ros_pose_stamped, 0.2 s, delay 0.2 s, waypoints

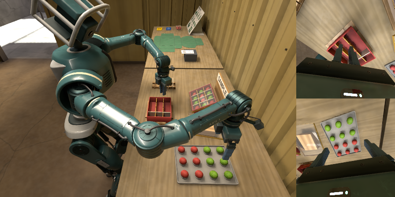R 551 -398 187, -1 0 -100, -26 -97 0, 110. L 429 78 111, 0 -1 -100, 35 -94 1, 20. Base. Camera 224 -758 746, 10 78 -62, 99 -16 -4
right_pose: {position: {x: 0.5515, y: -0.3981, z: 0.1868}, orientation: {x: 0.992, y: -0.129, z: -0.005, w: 0.001}}
right_gripper: {position: 0.1100}
left_pose: {position: {x: 0.4287, y: 0.0778, z: 0.1110}, orientation: {x: 0.984, y: 0.179, z: -0.001, w: 0.004}}
left_gripper: {position: 0.0198}
base: {forward: 0.0000, left: 0.0000, turn_left: 0.000}

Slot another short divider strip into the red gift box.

right_pose: {position: {x: 0.5515, y: -0.3981, z: 0.1869}, orientation: {x: 0.992, y: -0.129, z: -0.005, w: 0.002}}
left_pose: {position: {x: 0.4628, y: 0.1526, z: 0.1108}, orientation: {x: 0.946, y: 0.323, z: -0.005, w: 0.003}}
base: {forward: 0.0001, left: -0.0002, turn_left: 0.000}
